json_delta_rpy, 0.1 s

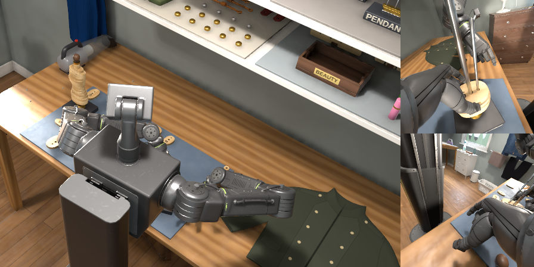R 273 -115 109, -41 -13 -90, -30 95 0, 43, tips 12 1 104, 13 77 105, 6 37 62, -8 34 55, -18 33 50. L 353 32 131, -48 -16 -86, -31 95 0, 33, tips 13 -7 105, 12 -67 105, 5 -38 53, -9 -36 47, -18 -35 43. Base. Camera -721 -552 1596, 66 29 -70, 50 -86 11

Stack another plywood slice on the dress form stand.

{"right": {"grip": 0.53}, "left": {"grip": 0.43, "thumb": {"thumb_x": -0.2, "thumb_y": 1.0, "thumb_z": 0.0}, "index": {"index_x": -0.4, "index_y": -2.1, "index_z": 0.2}}}
